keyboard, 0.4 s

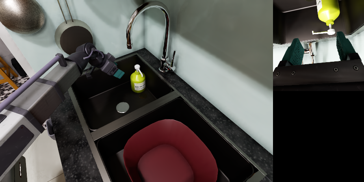R -123 499 613, 53 79 31, -50 0 86, 72. Camera 1367, -4 73 68, 100 5 0

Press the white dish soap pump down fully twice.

> a8 s9 z21
